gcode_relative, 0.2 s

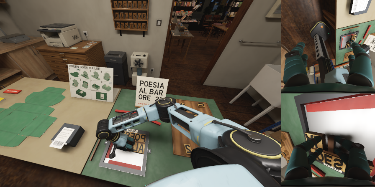R 319 -46 36, -26 -38 -89, 51 73 -46, 31, tips 19 -23 131, 19 23 131, -19 24 131, -19 -23 131. L 245 434 349, 0 -39 -92, 72 -64 27, 112, tips 19 66 131, 19 -66 131, -19 -66 131, -19 66 131. Base. Camera 127 -30 655, 65 -30 -70, -42 -91 0

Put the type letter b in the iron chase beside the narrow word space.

T1 G91 G1 X-4.7 Y-8.2 Z0.1
T2 G91 G1 X-0.3 Y-0.7 Z0.3
